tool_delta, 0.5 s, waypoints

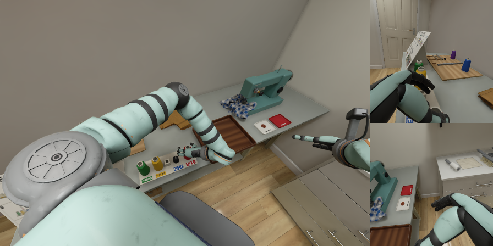R 383 344 217, -26 67 69, 93 36 0, 81, tips 13 -10 103, 18 89 104, 3 90 105. L -11 548 318, -33 62 71, 91 0 42, 52, tips 13 -7 105, 18 -72 105, 4 -72 106. Base. Head 32 47. Camera 683, -2 75 66, 100 3 0

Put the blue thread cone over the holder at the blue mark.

R501499501500500500500 L578410592534505477518t500509500i500491500m500490500 B500500500
